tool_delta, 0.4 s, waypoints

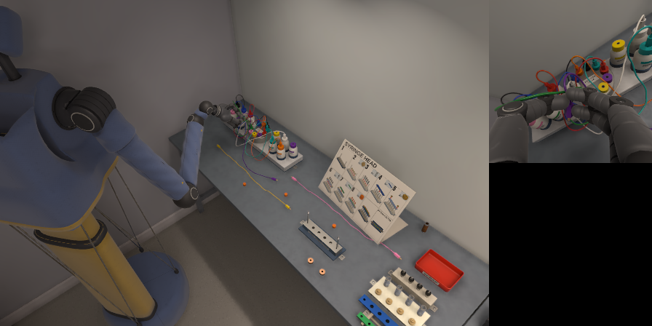R -149 1202 1604, 62 64 46, 17 46 -87, 0, tips 0 -14 160, 15 2 159, -15 13 160. Base. Camera 1402, -7 70 71, 99 10 0

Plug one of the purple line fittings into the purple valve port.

R557529509515527464500t500520486i500487491m500483492 B500500500
